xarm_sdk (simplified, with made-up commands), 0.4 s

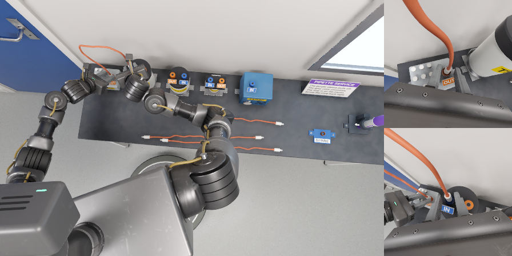R 578 -131 214, 72 4 -70, 6 -100 0, 30. L 632 -15 96, 43 -56 -71, -80 -61 0, 30. Base. Camera 104 -226 1186, 16 -6 -99, -34 -94 0
right.set_servo_cartesian([578.0, -130.6, 213.9, -179.9, -45.9, 3.1])
right.set_gripper_position(234)
left.set_servo_cartesian([632.1, -15.0, 95.6, 179.9, -44.9, -52.6])
left.set_gripper_position(233)
base.move(0.0, 0.0, 0.0)

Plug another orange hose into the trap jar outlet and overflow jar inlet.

right.set_servo_cartesian([552.1, -131.6, 217.6, -179.3, -46.0, 2.2])
left.set_servo_cartesian([614.5, 5.8, 97.8, 179.8, -44.9, -52.5])
